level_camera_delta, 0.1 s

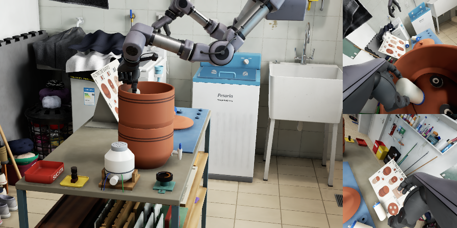R -53 369 2450, 0 100 0, -96 1 -29, 67, tips 15 6 124, 24 87 126, 5 87 125, -11 40 66, -27 38 59. L -142 462 1809, -1 100 -1, 25 -1 -97, 26, tips 16 -18 124, 23 -74 126, 5 -45 63, -12 -43 56, -28 -40 51. Base. Camera 754, 1 29 96, 100 -2 0

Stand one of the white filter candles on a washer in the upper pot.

R500500500500500500499t500500500i500500500m500500500r500501500l500500500 L500497500501539500485t505461487i497538485m500500500r500500500l500500500 B500500500
